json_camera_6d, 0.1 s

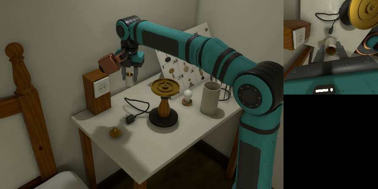R -50 -70 1260, -2 81 59, 96 17 -21, 38. Camera 938, 1 -81 -59
{"arm": {"position": [-0.050, -0.070, 1.260], "rotation": [0.271, -0.563, 0.781, 0.963, 0.174, -0.208], "gripper": 0.038}}

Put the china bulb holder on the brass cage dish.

{"arm": {"position": [0.017, -0.084, 1.266], "rotation": [0.099, -0.584, 0.806, 0.995, 0.065, -0.076], "gripper": 0.027}}
